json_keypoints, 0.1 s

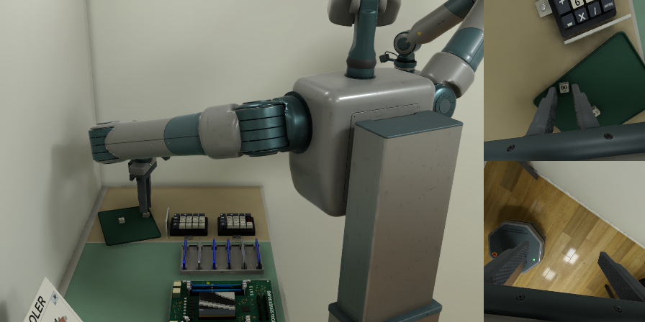R 393 -456 322, 0 0 -100, 0 -100 0, 128. L 696 308 41, 0 0 -100, -79 61 0, 28. Base. Camera -914 805 889, 82 -43 -38, -46 -89 2
{"right": {"points": [393.6, -456.3, 442.4, 393.4, -382.1, 322.6, 393.4, -530.1, 322.2]}, "left": {"points": [696.2, 307.9, 161.0, 677.3, 322.2, 40.9, 715.2, 292.8, 41.1]}, "base": [0.0, 0.0, 0.000]}

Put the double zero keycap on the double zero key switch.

{"right": {"points": [393.8, -456.3, 442.2, 393.5, -382.0, 322.4, 393.6, -530.0, 322.0]}, "left": {"points": [696.4, 307.5, 148.0, 677.5, 322.0, 28.0, 715.2, 292.3, 28.1]}, "base": [0.0, -0.1, 0.000]}
